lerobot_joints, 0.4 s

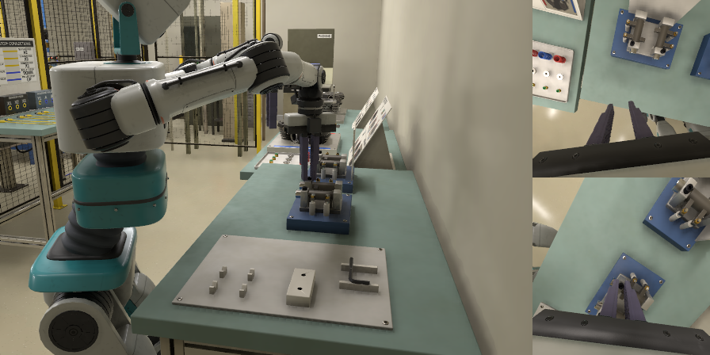R joints 107 -8 -109 57 -64 82 147, 507 69 946, 1 -1 -100, 100 6 1, 13. L joints 95 63 -73 86 91 -112 -157, 470 420 1028, 0 0 -100, 0 -100 0, 34. Torso joints 331. Base. Camera 193 -1075 1282, 16 95 -28, 99 -17 0
{"right_j1.pos": 107.1, "right_j2.pos": -8.2, "right_j3.pos": -109.5, "right_j4.pos": 57.1, "right_j5.pos": -64.4, "right_j6.pos": 82.3, "right_j7.pos": 147.2, "right_grip.pos": 10, "left_j1.pos": 94.8, "left_j2.pos": 63.3, "left_j3.pos": -72.6, "left_j4.pos": 85.7, "left_j5.pos": 90.5, "left_j6.pos": -111.8, "left_j7.pos": -157.2, "left_grip.pos": 27, "t1.pos": 331.2, "forward.pos": 0.0, "left.pos": 0.0, "turn_left.pos": 0.0}

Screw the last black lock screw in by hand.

{"right_j1.pos": 107.7, "right_j2.pos": -8.2, "right_j3.pos": -110.4, "right_j4.pos": 57.4, "right_j5.pos": -63.5, "right_j6.pos": 81.7, "right_j7.pos": 158.0, "right_grip.pos": 22, "left_j1.pos": 94.8, "left_j2.pos": 63.3, "left_j3.pos": -72.6, "left_j4.pos": 85.7, "left_j5.pos": 90.5, "left_j6.pos": -111.8, "left_j7.pos": -157.2, "left_grip.pos": 27, "t1.pos": 331.2, "forward.pos": 0.1, "left.pos": 0.0, "turn_left.pos": 0.0}
